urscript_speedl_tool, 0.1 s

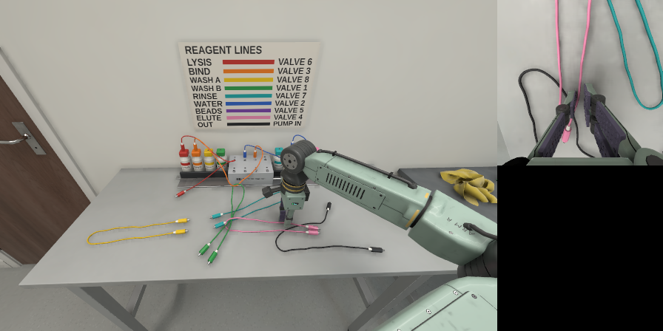R 124 495 389, 0 100 0, -3 0 100, 13. Base. Head 6 36. Camera 1364, 0 58 81, 100 0 0

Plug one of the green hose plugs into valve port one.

speedl(in_tool([-0.003, -0.001, 0.001, 0.00, 0.00, 0.00]), a=5)
rq_move(255)
set_base([0.000, 0.000, 0.00])
set_head([0.00, 0.00])
